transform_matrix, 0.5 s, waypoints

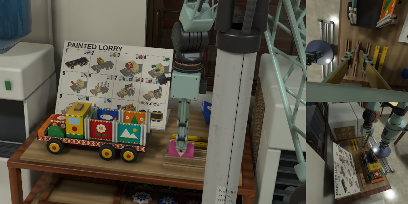R 651 310 86, 0 0 -100, 100 0 0, 20. Camera -606 243 756, 91 12 -40, 15 -99 4
matrix: 0.001 1.000 -0.001 0.651 1.000 -0.001 0.001 0.310 0.001 -0.001 -1.000 0.086; gripper: 0.020

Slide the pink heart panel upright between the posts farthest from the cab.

matrix: 0.001 1.000 0.001 0.651 1.000 -0.001 0.002 0.310 0.002 0.001 -1.000 0.085; gripper: 0.002
